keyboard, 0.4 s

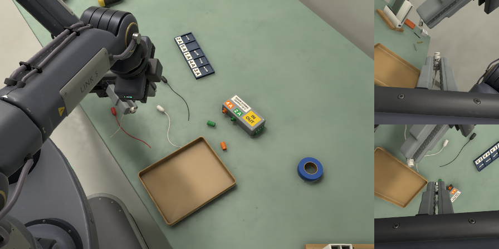R -99 604 434, 13 96 23, 14 -25 96, 4. L -150 651 422, 56 2 -83, -68 -57 -47, 10. Camera 1691, -3 87 50, 100 4 0

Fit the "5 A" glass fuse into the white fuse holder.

R> a14 r1 s28 k2 q6 l4 x4 L> x9
